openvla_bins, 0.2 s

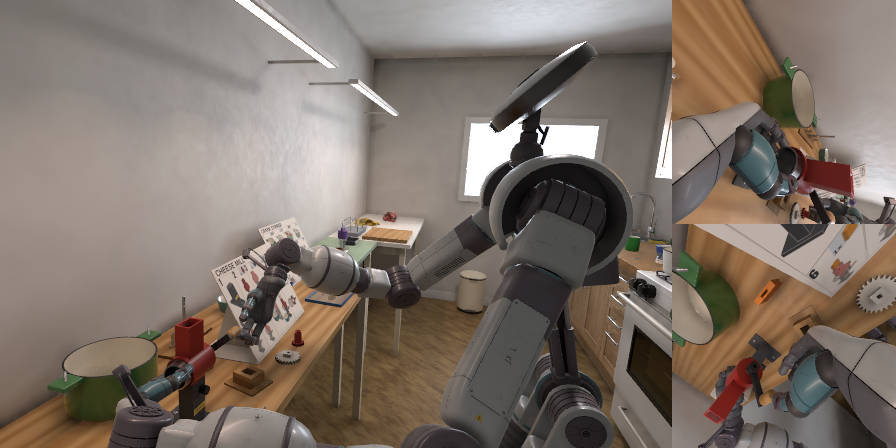R -228 252 1003, -18 25 -95, -11 96 27, 31, tips 21 32 153, 29 84 154, 6 84 154. L -338 319 836, 25 -17 95, 81 -50 -30, 47, tips 21 -21 153, 30 -88 154, 6 -88 154. Base. Camera 1453, 4 -99 -17

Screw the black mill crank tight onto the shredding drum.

132 133 132 154 112 159 66 128 128 128 128 128 128 128 128 128 128 128 128 128 128 128 69 128 128 128 128 128 128 128 128 128 128 128 128
